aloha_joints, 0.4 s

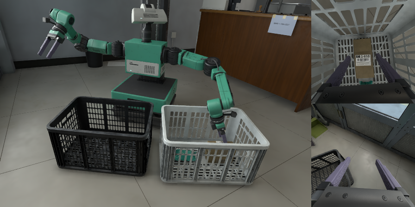R joints 94 83 -52 95 -107 94 25, 481 -414 525, 64 -22 -74, -34 -94 -1, 80. L joints 84 78 -107 65 -106 72 101, 379 565 153, -11 38 -92, 96 29 0, 80. Torso joints 77. Camera 1254 403 790, -85 -22 -47, -28 96 5
[1.465, 1.362, -1.860, 1.136, -1.854, 1.249, 1.763, 1.00, 1.644, 1.447, -0.915, 1.660, -1.866, 1.636, 0.439, 1.00, 0.077]

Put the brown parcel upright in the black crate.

[1.347, 1.225, -1.975, 0.965, -1.731, 1.056, 1.776, 1.00, 1.643, 1.449, -0.916, 1.662, -1.865, 1.634, 0.440, 1.00, 0.078]
